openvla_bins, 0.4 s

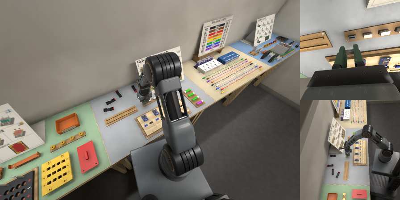R -39 9 847, -1 60 80, 86 -41 31, 21. Base. Head -19 53. Camera 746, 0 -61 -80

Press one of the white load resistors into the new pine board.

133 183 82 128 128 128 0 128 128 128 128 128
